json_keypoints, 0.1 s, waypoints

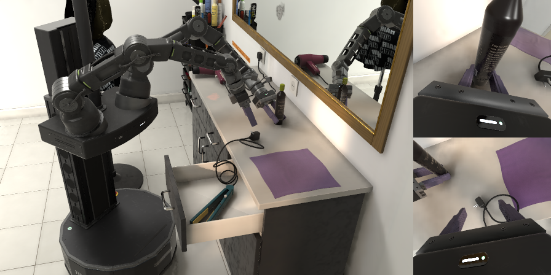R 586 268 919, 30 27 -91, 67 -74 0, 85. L 634 485 826, 79 -30 -53, -35 -94 0, 38. Camera 1185 -1046 1692, -45 73 -52, 85 53 0
{"right": {"points": [549.7, 235.0, 1029.1, 550.7, 306.8, 919.4, 621.0, 228.3, 919.3]}, "left": {"points": [538.5, 520.7, 889.4, 623.6, 457.7, 826.0, 643.8, 511.6, 825.8]}}

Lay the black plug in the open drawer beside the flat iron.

{"right": {"points": [550.5, 239.1, 1020.6, 551.8, 311.3, 911.3, 622.4, 233.0, 911.2]}, "left": {"points": [539.5, 520.1, 890.3, 630.9, 475.3, 825.9, 637.8, 494.1, 825.8]}}
